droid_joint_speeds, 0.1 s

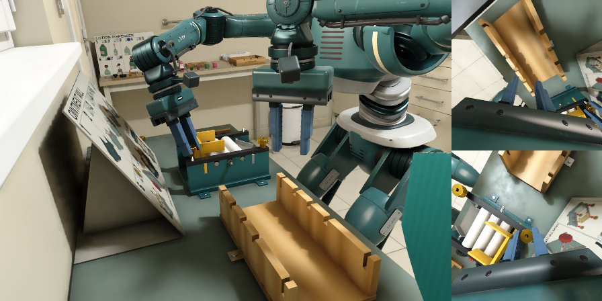R joints 94 -4 -103 52 -59 80 96, 493 96 113, -25 24 -94, 70 72 0, 23. L joints 129 72 -122 120 -78 89 90, 372 322 180, 0 0 -100, 72 -70 0, 33. Torso joints 301. Base. Camera 614 769 384, -26 -88 -38, -95 31 -6

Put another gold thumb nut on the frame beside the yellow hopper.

[-0.04, 0.01, -0.02, 0.00, -0.02, -0.04, -0.02, 1.00, 0.00, 0.00, 0.00, 0.00, 0.00, 0.00, 0.00, 0.70, 0.000, 0.000, 0.000, 0.00]
